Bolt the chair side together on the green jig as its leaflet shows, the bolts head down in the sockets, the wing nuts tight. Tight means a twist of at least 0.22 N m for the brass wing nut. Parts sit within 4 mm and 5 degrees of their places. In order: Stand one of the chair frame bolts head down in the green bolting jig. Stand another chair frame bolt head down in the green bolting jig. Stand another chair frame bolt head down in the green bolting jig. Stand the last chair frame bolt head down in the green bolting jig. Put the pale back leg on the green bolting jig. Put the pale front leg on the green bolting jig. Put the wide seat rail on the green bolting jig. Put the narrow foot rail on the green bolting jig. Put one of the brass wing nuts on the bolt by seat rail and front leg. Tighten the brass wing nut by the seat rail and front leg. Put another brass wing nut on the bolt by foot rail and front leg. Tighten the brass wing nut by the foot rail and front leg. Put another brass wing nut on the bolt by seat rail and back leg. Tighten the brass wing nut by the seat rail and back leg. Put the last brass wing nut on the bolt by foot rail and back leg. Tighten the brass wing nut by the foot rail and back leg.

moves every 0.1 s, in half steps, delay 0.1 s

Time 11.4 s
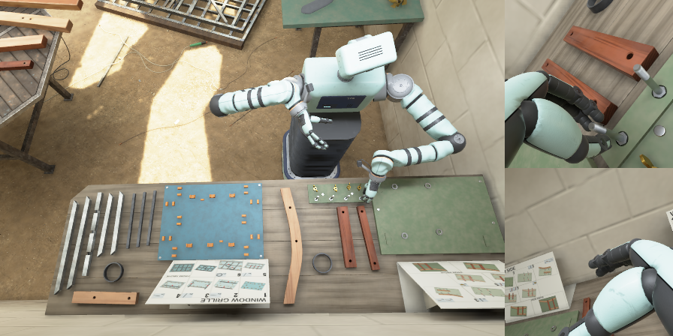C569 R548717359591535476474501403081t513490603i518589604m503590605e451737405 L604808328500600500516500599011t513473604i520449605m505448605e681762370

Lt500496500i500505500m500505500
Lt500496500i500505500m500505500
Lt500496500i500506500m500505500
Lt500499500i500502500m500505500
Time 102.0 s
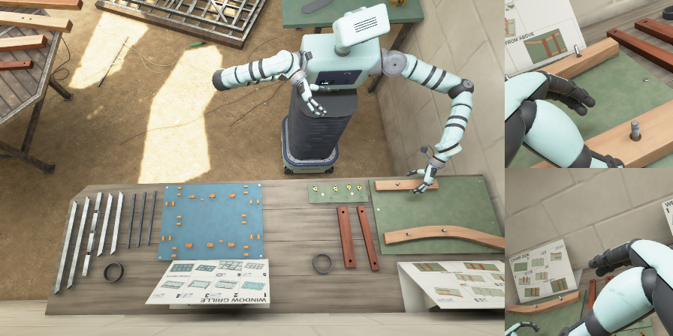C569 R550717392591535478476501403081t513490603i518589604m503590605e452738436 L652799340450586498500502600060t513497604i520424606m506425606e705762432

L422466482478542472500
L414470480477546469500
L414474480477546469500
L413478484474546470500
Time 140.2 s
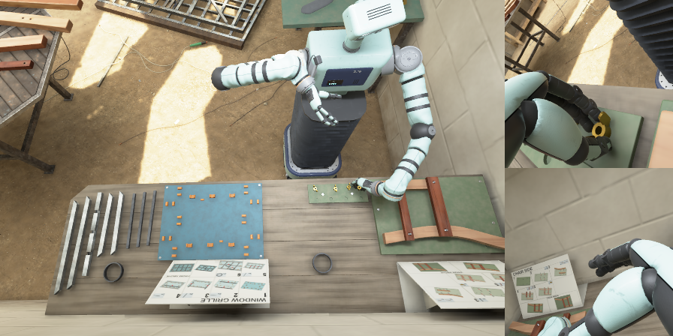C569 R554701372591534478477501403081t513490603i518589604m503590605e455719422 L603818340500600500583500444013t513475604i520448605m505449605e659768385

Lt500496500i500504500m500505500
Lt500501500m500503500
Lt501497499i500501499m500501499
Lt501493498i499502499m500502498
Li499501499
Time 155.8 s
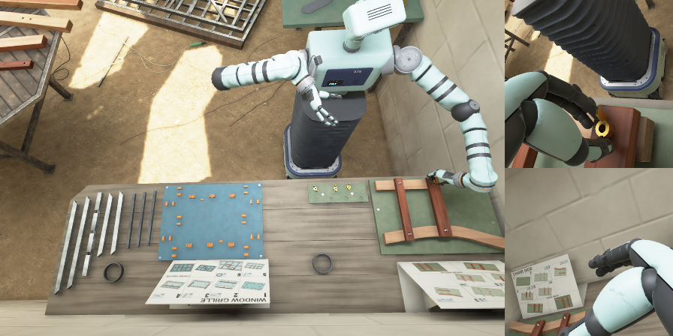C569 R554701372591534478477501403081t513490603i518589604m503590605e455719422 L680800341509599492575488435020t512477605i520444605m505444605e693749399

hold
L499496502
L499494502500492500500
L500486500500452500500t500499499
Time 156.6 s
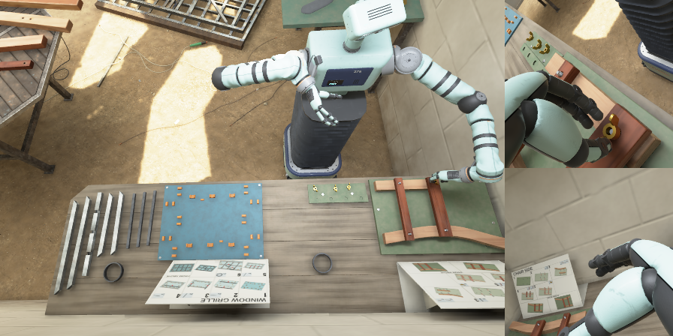C569 R554701372591535478477501403081t513490603i518589604m503590605e455719422 L681796341513599500599487496019t512476604i520445605m505444605e701747407

L504490501497386501500
L504496501497388501500
L502498501497388501500
L501496504497386501500
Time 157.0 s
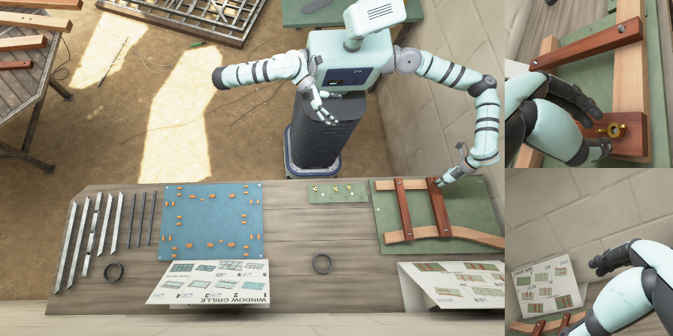C569 R554701372591535478477501403081t513490603i518589604m503590605e455719422 L682795341510599510567486573019t513476604i520445605m505444605e710741421

L501496504497386501500
L503496505497388501500
L501496504498388499500
L501496504498388499500
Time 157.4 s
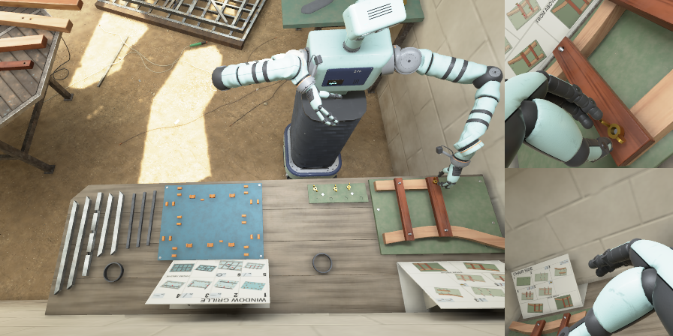C569 R554701373591535478477501403081t513490603i518589604m503590605e455719422 L682795342498599513488486598019t513476604i520445605m505444605e712735425

L500496506499388497500e479502455
L498496506501388498500
L497498503501396498500
L499516504499436496500
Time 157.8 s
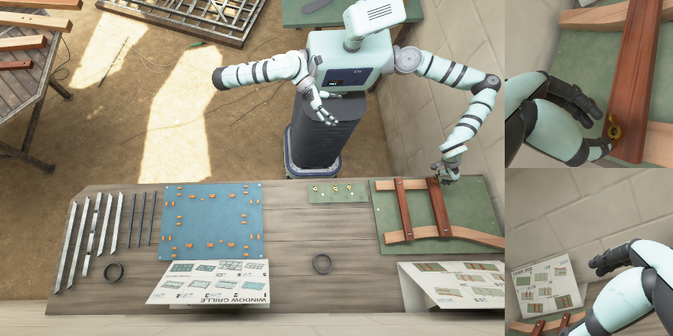C569 R554701372591535478476501403081t513490603i518589604m503590605e455719422 L682795342488599507418486556019t513476604i520445605m505444605e708735417

L499534504501486496500
L501526503500544500500
L502508501500590500500
L503498499500610500500
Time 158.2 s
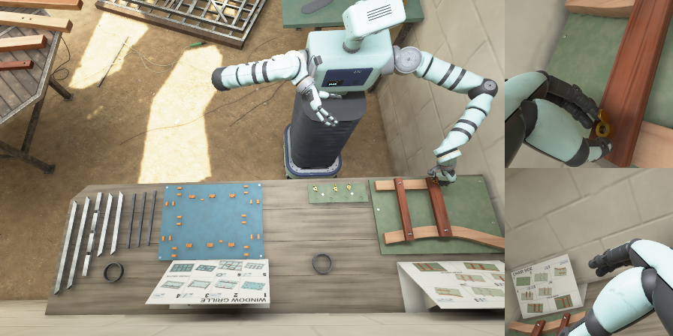C569 R554701372591534478477501403081t513490603i518589604m503590605e455719422 L682801342490599508421487560019t513476604i520445605m505444605e706738414

L501496498500614500500t499500500
L499496497500614500500
L499496497499614502500
L499496497499614502500
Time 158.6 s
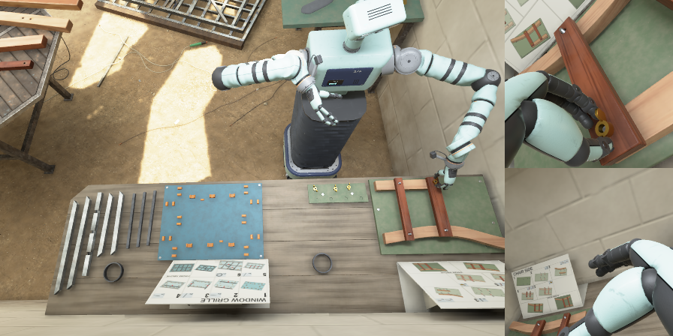C569 R554701373591535478477501403081t513490603i518589604m503590605e455719422 L682801341500599514494486599020t514477604i520444605m505444605e711737423

L498496499497614501500t498500501
L496494499497614501500
L496496501499614502500
L494496500501614503500t498500500
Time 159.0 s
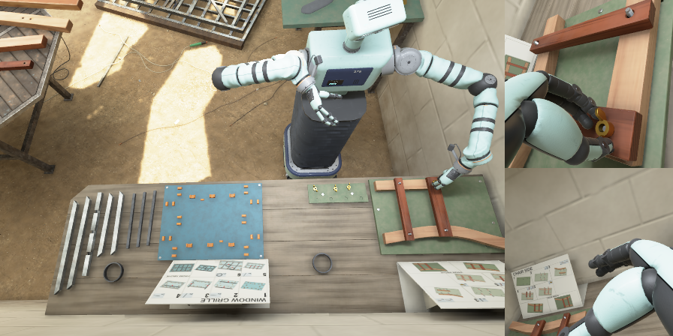C569 R554701372591535478476501403081t513490603i518589604m503590605e455719422 L682801341510599509571486569021t513477605i520444606m505444605e711741422

L493496502501614503500i500502499e457528433
L494496504499614502500
L494494504500614500500t499499499
L494494504500614500500t499499499
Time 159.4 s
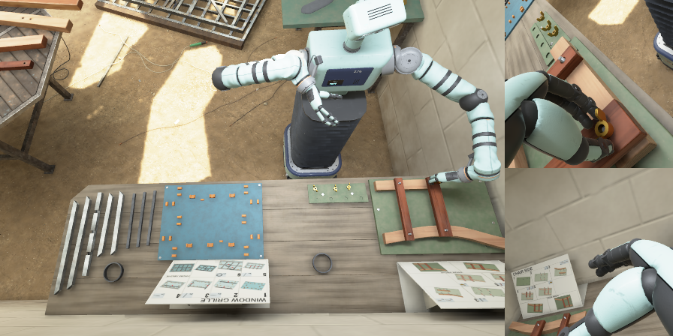C569 R554701372591535478476501403081t513490603i518589604m503590605e455719422 L681801341512599499599488490021t512478605i520444605m505444605e703748410

L496494505500606500500
L499494504501566498500
L499494502501524498500
L499496504i499502500
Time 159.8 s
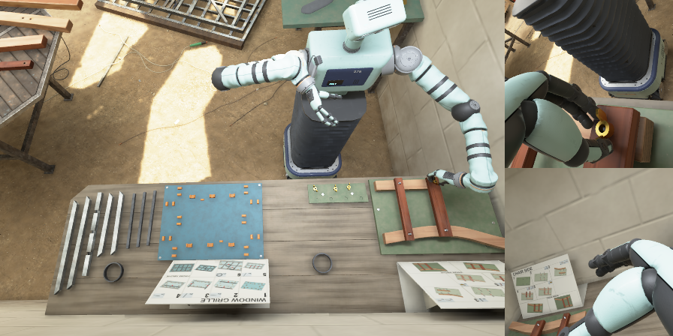C569 R554701372591535478476501403081t513490603i518589604m503590605e455719422 L680801341509599492575488435021t512478604i520444605m505444605e693749399

hold
L499494502498492499500t500498499
L500486500498452499500
L502476501500410500500
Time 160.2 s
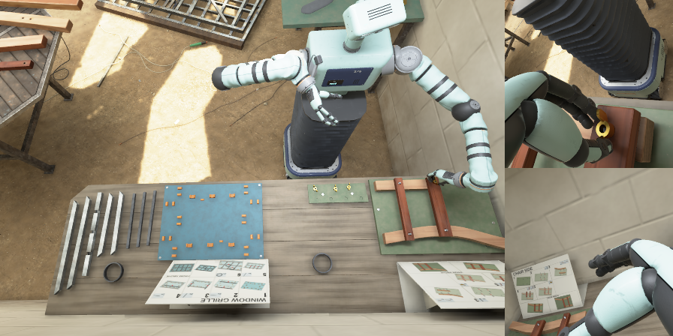C569 R554701372591535478477501403081t513490603i518589604m503590605e455719422 L680800341510599492579487440019t512477604i519445605m505444605e693749399

L504472501500390500500t500500501i501499500
L504472501500386500500e552474560
L504482501499388502500e548468565
L504492501497388501500
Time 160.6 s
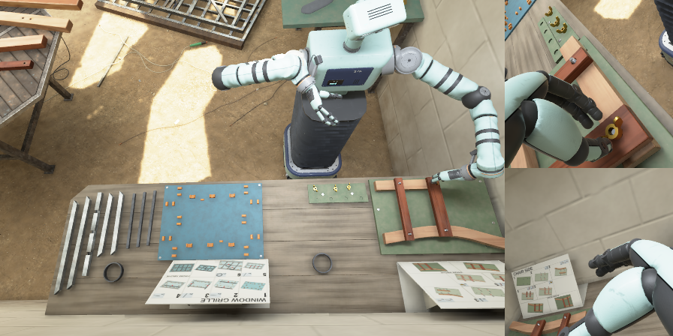C569 R554701373591535478477501403081t513490603i518589604m503590605e455719423 L681795341513599503597486517019t512477605i520445605m505444605e704745411

L504496501497386501500
L504496501497386501500
L501496503497388501500
L501494504497388501500
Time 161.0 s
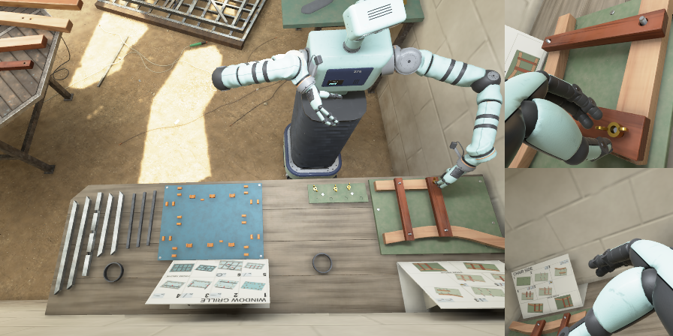C569 R554701372591535478477501403081t513490603i518589604m503590605e455719422 L682795341507599512550486586019t512476605i520445605m505444605e711737423

L500496506497388501500
L500496506498388499500
L501496504498388499500
L499496504498386499500
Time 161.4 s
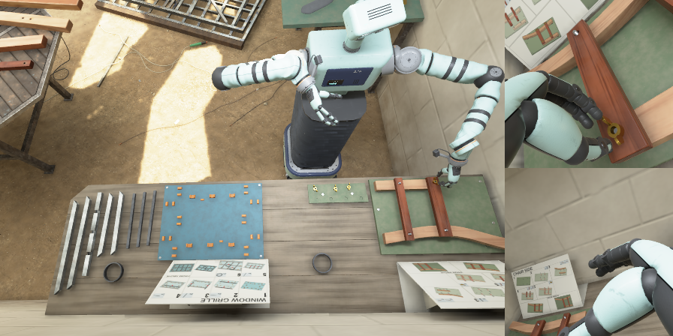C569 R554701373591535478477501403081t513490603i518589604m503590605e455719422 L682795342495599513468486594019t512476605i520445605m505444605e711733424

L499496504501386498500
L498500506501396496500
L499518504499436496500
L499534504501486498500
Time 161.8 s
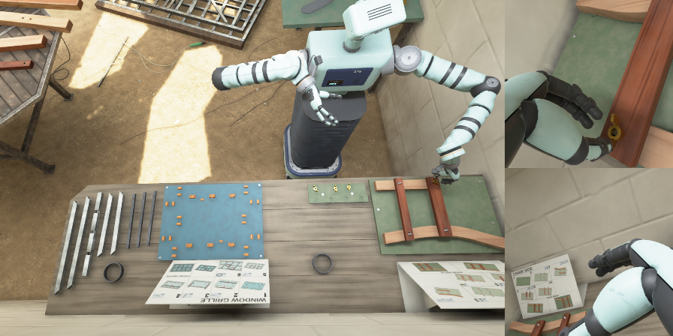C569 R554701372591535478476501403081t513490603i518589604m503590605e455719422 L682796342488599505411487543019t512476605i520445605m505444605e706734414

L499526502500544500500
L500508500500590500500
L502498501500610500500e526490549
L500496500500614500500
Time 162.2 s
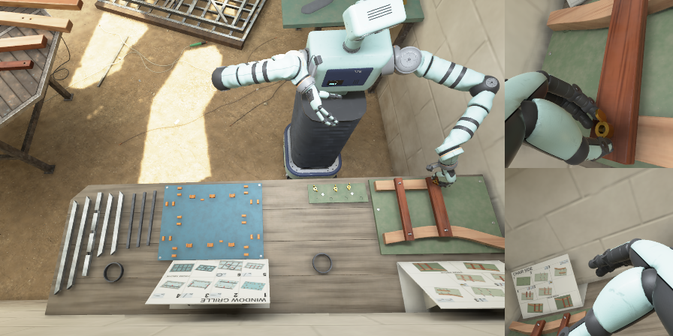C569 R554701372591535478477501403081t513490603i518589604m503590605e455719422 L681801342491599510436487575020t513477605i520444605m505444605e708737417

L499496497500616500500t499500499
L499498497499614502500
L499496497499612502500
L499496497497614501500
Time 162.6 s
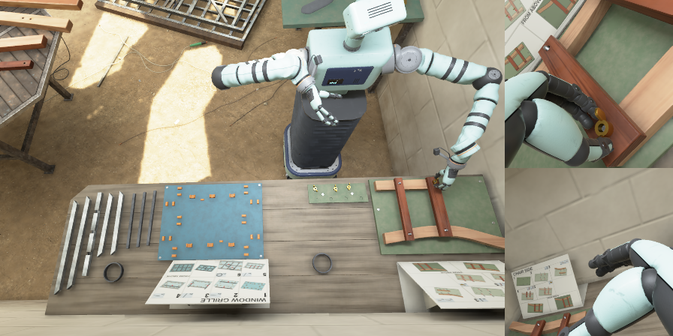C569 R554701372591534478477501403081t513490603i518589604m503590605e455718423 L682801341502599514516486598020t513477604i520444605m505444605e711735424

L496496499497614501500t499500500
L496494501499614502500
L495494503501614503500i500502500
L493496502499614502500
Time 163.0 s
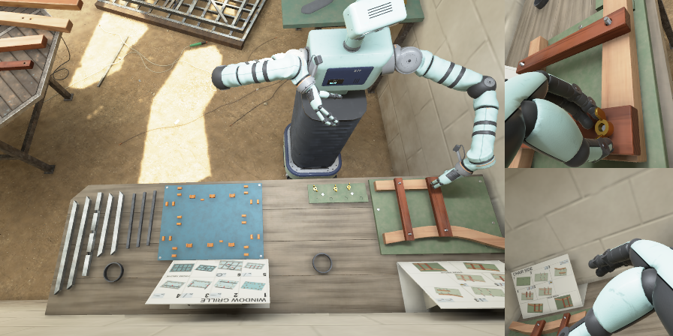C569 R554701372591535478476501403081t513490603i518589604m503590605e455718423 L682801341511599507585486552021t513477604i520443605m505444605e709741420

L493496502499614502500
L494494504500614500500t498499500i499502500
L494494506500614500500
L496496505501606498500
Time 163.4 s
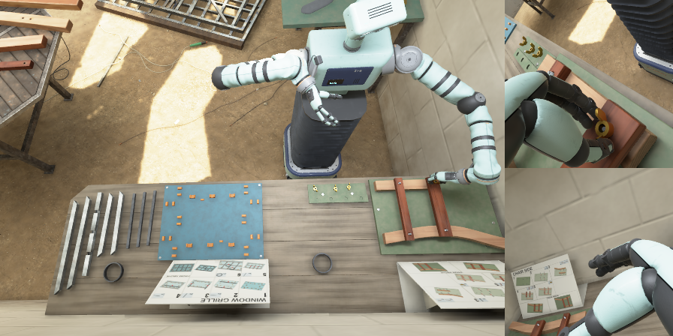C569 R554701372591535478476501403081t513490603i518589604m503590605e455718423 L681801341512599496594488470021t513478604i520444606m505444605e700748406

L497496503501568498500i500502500
hold
hold
Lt500498500
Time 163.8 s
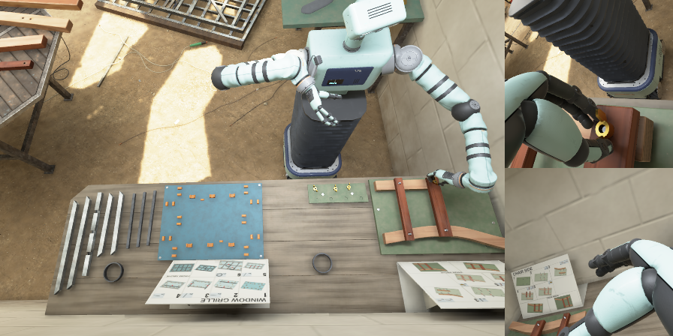C569 R554701372591534478477501403081t513490603i518589604m503590605e455718423 L680801341509599492575488435021t512478605i519445606m505444605e693748399

L501494503500492500500i501502499
L500486500500454500500
L500476500500410500500e545484541
L504472501500392500500i500500499e556474559
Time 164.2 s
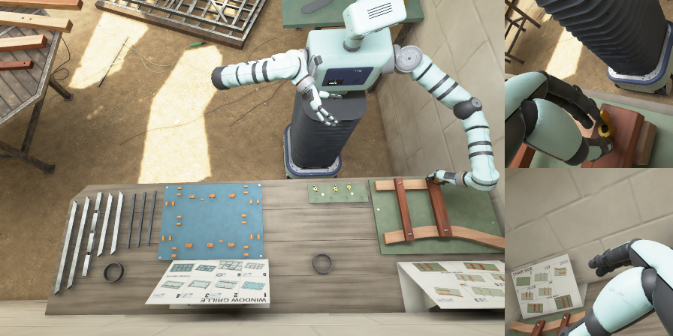C569 R554701372591534478477501403081t513490603i518589604m503590605e455718423 L680799340512599495589487455018t512476605i520446605m505444605e695748400

L506472502499388502500t500501500i500498500
L504478501497386501500
L504492501497386501500
L504496501497388501500
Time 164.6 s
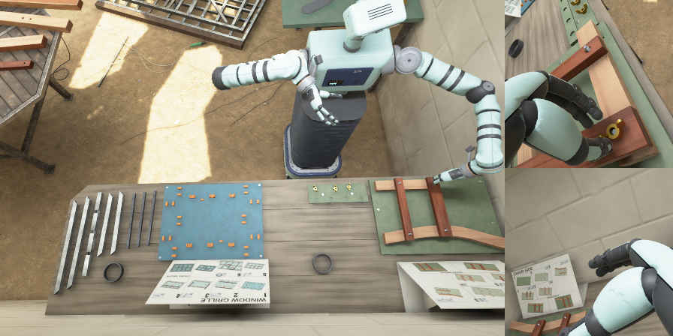C569 R554701373591535478477501403081t513490603i518589604m503590605e455719422 L681795341513599506591486538019t512477605i520445605m505444605e706742414

L503496503497388501500
L501496503497388501500
L501496504497388501500
L500496506497386501500
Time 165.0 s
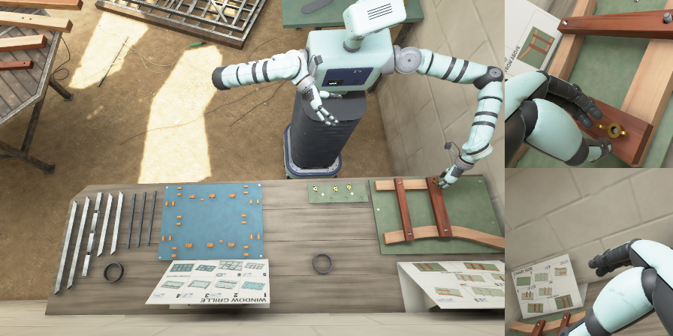C569 R554701372591535478477501403081t513490603i518589604m503590605e455719422 L682795341504599513531486594020t512477605i520445605m505444605e711734424

L501496504498388499500
L501496504498388499500
L498496506498386499500
L499496504501388498500
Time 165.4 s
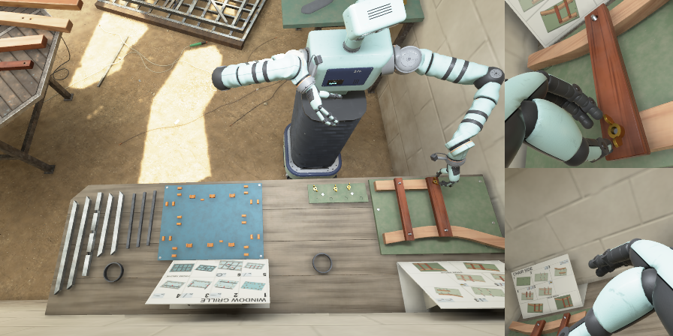C569 R554701372591535478476501403081t513490603i518589604m503590605e455719422 L682795342492599511448487584020t512477605i520445605m505444605e710732422

L499500504501396498500e465502440
L497518503499436496500
L497534503499486496500
L501526503501544498500
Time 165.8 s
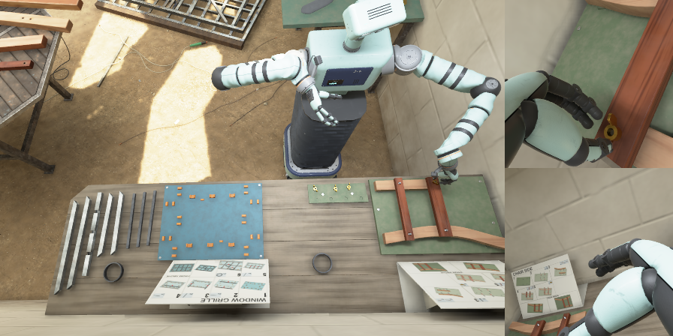C569 R554701372591534478476501403081t513490603i518589604m503590605e455718422 L681798342489599505409488541020t512477605i520445605m505444605e705733412

L502506501502590501500
L502496501500610500500
L501496498499614502500
L499496497499614502500
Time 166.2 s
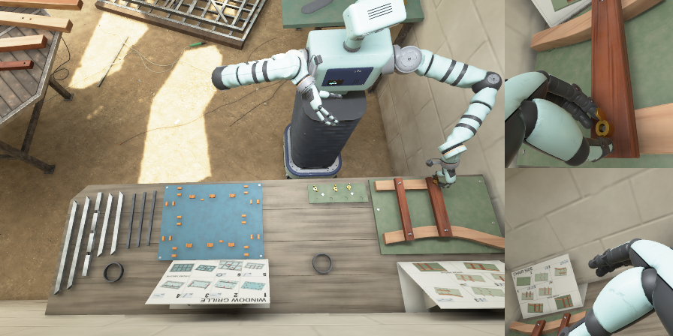C569 R554701373591535478477501403081t513490603i518589604m503590605e455718423 L682801342494599512454487588021t513477605i520444605m505444605e709735419

L499496497499614502500
L499496497497614501500
L497494497497614501500i499501500
L496494499499614502500i499502500
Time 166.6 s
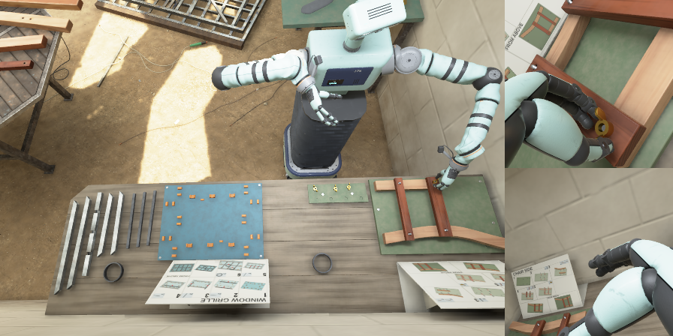C569 R554701372591535478477501403081t513490603i518589604m503590605e455719422 L682801341505599513536486592021t513477605i520443605m505444605e711735424

L496496501499614502500t499499499
L493496502499614502500
L493496502499612502500
L495494503499614502500t498499500e453522434
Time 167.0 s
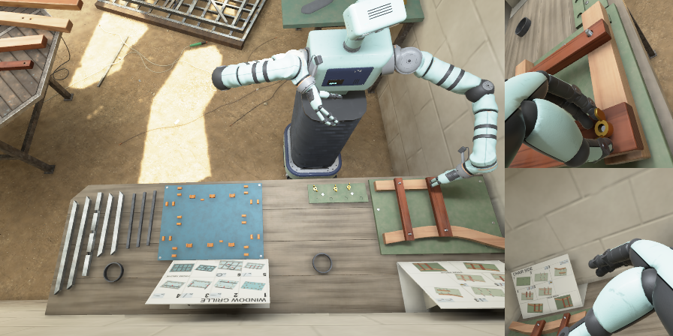C569 R554701372591535478476501403081t513490603i518589604m503590605e455719422 L681801341512599504594487532021t513477604i519444606m505444605e708743417

L494494504500614500500i501502500
L494494504501612498500
L496496505501606498500t499498500
L499496504501566498500
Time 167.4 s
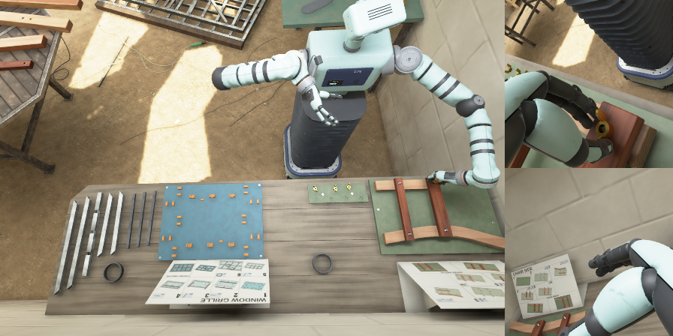C569 R554701372591535478476501403081t513490603i518589604m503590605e455719422 L680801341510599493586488450020t512478604i520444606m505444605e697747403

L499494504501522498500
Li500502499
hold
L499496502500492500500
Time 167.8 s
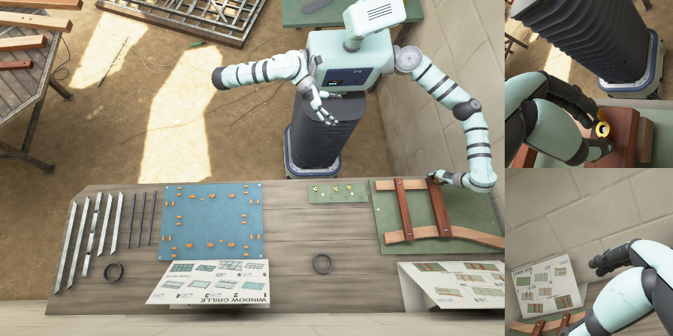C569 R554701372591535478477501403081t513490603i518589604m503590605e455719423 L680801341509599492575488435020t512477605i520445605m505444605e694747399

L500486500501452498500
L502476501501410498500t500499500
L504472501500392500500i500499500e552476558
L504472501499388502500t501501500
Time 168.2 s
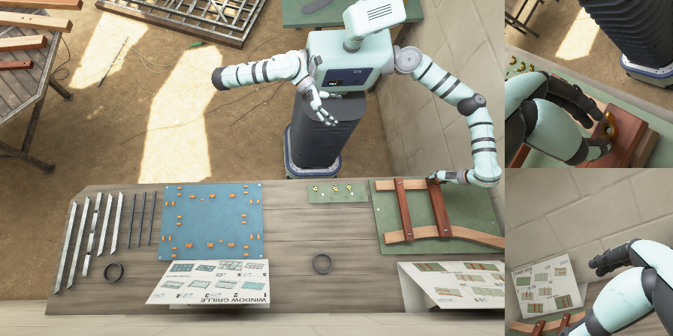C569 R554701372591534478477501403081t513490603i518589604m503590605e455719422 L680798341513599498596487475018t512476604i520446605m505444605e698746403

L504480501497386501500
L504490499497386501500
L504496501497386501500
L504496501497388501500
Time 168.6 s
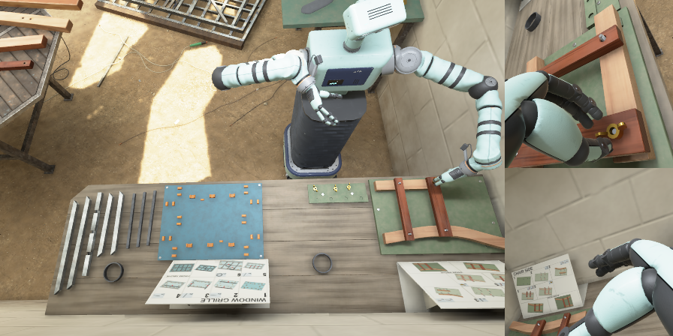C569 R554701373591535478477501403081t513490603i518589604m503590605e455719422 L681795341511599508581486557019t513477604i520445605m505444605e708739418

L503496503497388501500
L501496504497388501500
L500496506497388501500
L500496506498386499500
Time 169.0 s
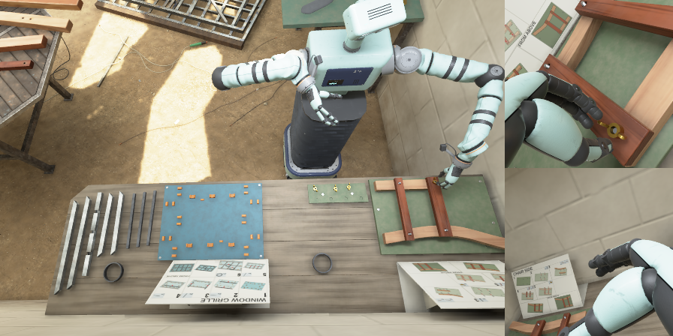C569 R554701373591535478477501403081t513490603i518589604m503590605e455719422 L682795341501599513510487599020t513477604i520445605m505444605e711732425

L501494504498386499500
L499494504498388499500e476498452
L499496504501388498500
L499498504499394496500
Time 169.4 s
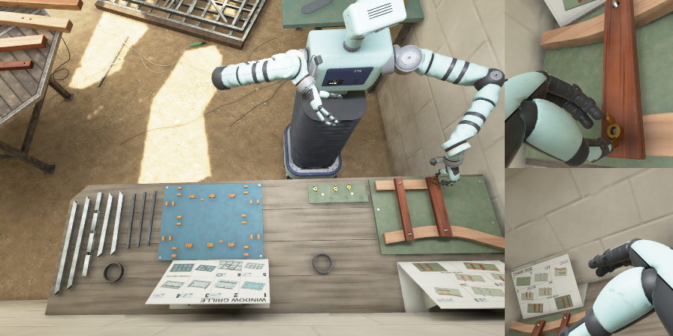C569 R554701372591534478476501403081t513490603i518589604m503590605e455718422 L682795342490599509432486572020t513477604i520445605m505444605e709731419

L499520504499434496500
L499536502501486498500
L502526501500544500500
L502506501500590500500
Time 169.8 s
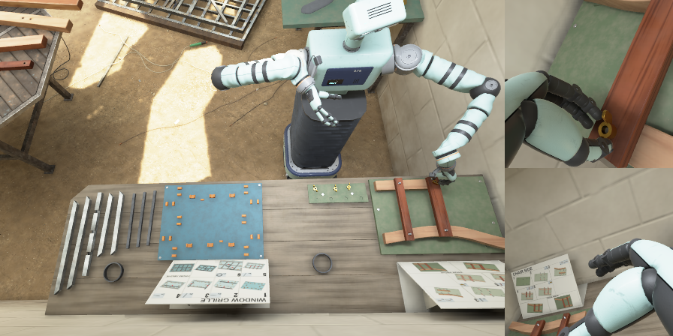C569 R554701372591534478476501403081t513490603i518589604m503590605e455718423 L681801342488599506412487546020t513477604i520445605m505444605e704733411

L502496501500610500500
L500496500500614500500
L498496499497614501500
L497496497499614502500
